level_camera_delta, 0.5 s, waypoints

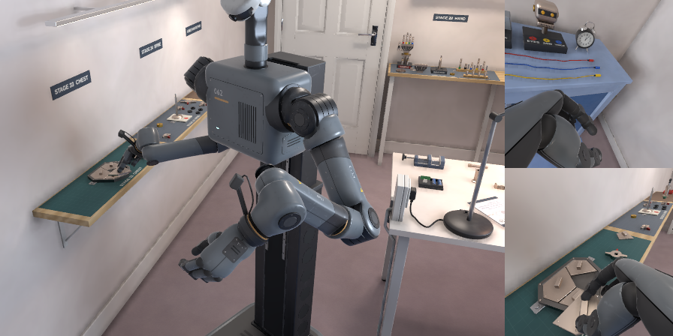R -503 817 1597, -59 79 -14, -8 12 99, 9, tips 17 30 124, 25 66 125, 6 45 63, -14 43 56. L -117 581 739, -60 57 55, 44 -34 83, 8, tips 16 -29 123, 25 -63 125, 6 -44 75, -13 -40 67. Base. Camera 887, 0 46 89, 100 -1 0

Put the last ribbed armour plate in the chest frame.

R495499533500544500491t502514496i499487496m500500500r500500501 L500500500t500499500i500500500m500500500r500500500 B500500500
